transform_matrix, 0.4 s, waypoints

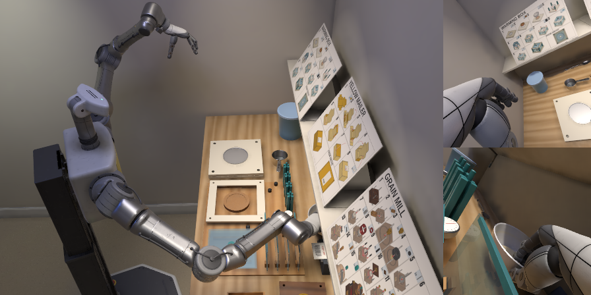R 815 -390 67, 32 14 -94, 86 38 35, 0, tips 18 49 132, 25 63 134, 7 63 134, -11 47 60. L 543 407 564, 0 0 -100, -100 0 0, 104, tips 9 10 133, 25 -112 135, 6 -113 135, -11 -113 131. Base. Camera 133 -1331 1432, 24 74 -63, 93 -35 -6
right matrix: -0.411 0.855 0.315 0.815 0.912 0.385 0.144 -0.390 0.001 0.347 -0.938 0.067; gripper: 0.000; thumb: 0.018 0.049 0.132; index: 0.025 0.063 0.134; middle: 0.007 0.063 0.134; ring: -0.011 0.047 0.060
left matrix: 0.000 -1.000 -0.003 0.543 -1.000 0.000 -0.001 0.407 0.001 0.003 -1.000 0.564; gripper: 0.104; thumb: 0.009 0.010 0.133; index: 0.025 -0.112 0.135; middle: 0.006 -0.113 0.135; ring: -0.011 -0.113 0.131
base: 0.000 0.000 0.000

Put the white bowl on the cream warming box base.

right matrix: -0.409 0.856 0.315 0.815 0.913 0.383 0.143 -0.390 0.002 0.346 -0.938 0.093; thumb: 0.020 0.076 0.117; index: 0.022 0.048 0.129; middle: 0.006 0.049 0.127
left matrix: 0.000 -1.000 -0.002 0.543 -1.000 0.000 -0.001 0.407 0.001 0.002 -1.000 0.564
